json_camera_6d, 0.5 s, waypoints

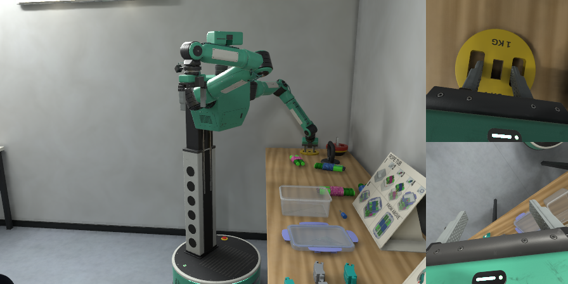R -77 -143 1387, 1 97 23, 61 -19 77, 110. L 716 69 2612, 15 73 67, 97 4 -26, 48. Base. Camera 692, -2 -97 -23
{"right": {"position": [-0.077, -0.143, 1.387], "rotation": [-0.791, -0.131, 0.597, 0.611, -0.188, 0.769], "gripper": 0.110}, "left": {"position": [0.716, 0.069, 2.612], "rotation": [0.213, -0.685, 0.697, 0.966, 0.040, -0.255], "gripper": 0.048}, "base": [0.000, 0.000, 0.000]}

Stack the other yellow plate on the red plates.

{"right": {"position": [-0.078, -0.143, 1.387], "rotation": [-0.791, -0.130, 0.598, 0.611, -0.189, 0.768], "gripper": 0.110}, "left": {"position": [0.748, -0.043, 2.577], "rotation": [0.197, -0.682, 0.704, 0.971, 0.036, -0.236], "gripper": 0.034}, "base": [0.000, 0.000, 0.000]}
